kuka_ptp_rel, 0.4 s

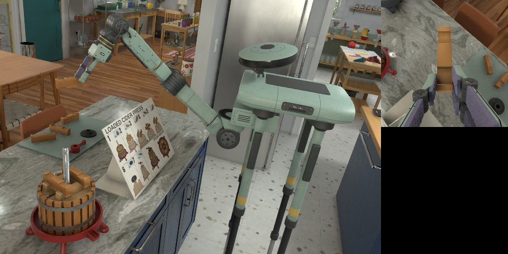R joints -3 124 -62 37 -93 101 7, 812 308 400, 42 34 -84, 64 -76 1, 21. Torso joints 618. Base. Camera 176 1446 808, 15 -90 -41, -97 -22 13

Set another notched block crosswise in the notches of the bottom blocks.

PTP_REL {A1 -8.92, A2 -1.62, A3 -0.68, A4 -1.23, A5 -0.46, A6 -2.78, A7 -2.57}
GRIP(0.2)
